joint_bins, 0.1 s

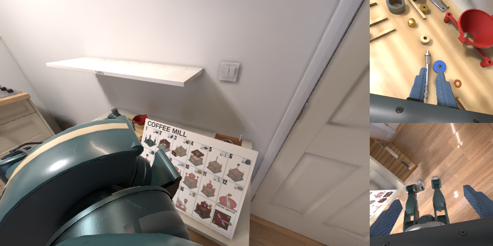R joints 136 36 -104 99 -52 98 -118, 391 -143 418, 0 0 -100, 0 -100 0, 110. L joints 117 135 -119 92 -137 53 51, 128 778 71, 17 60 -79, 97 -24 3, 18. Torso joints 413. Base. Head 57 34. Camera 77 74 559, 45 69 -56, 84 -54 0

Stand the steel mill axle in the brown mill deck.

128 128 128 128 128 128 128 255 129 126 122 128 118 131 145 42 128 128 128 128 128 128
